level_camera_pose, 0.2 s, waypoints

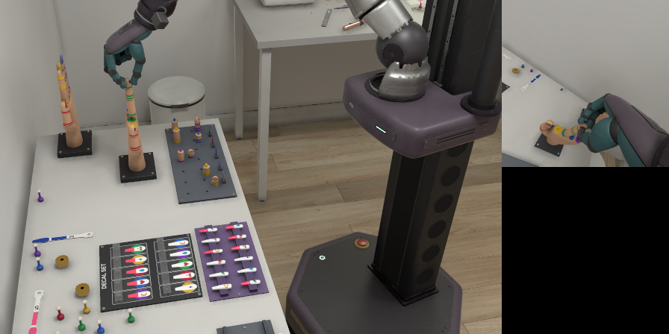R -261 618 1179, 3 100 2, -99 3 -14, 7, tips 14 36 123, 24 58 125, 6 58 125, -10 42 56, -22 42 51. Base. Camera 1629, 1 58 81, 100 -1 0
R435654545503600502401503486007t500500500i500500500m500500500r500500500l500500500 B500500500

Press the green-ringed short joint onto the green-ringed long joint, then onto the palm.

R435654545503600502401503486000t502509497i499495498m500496498r500499501l501499501
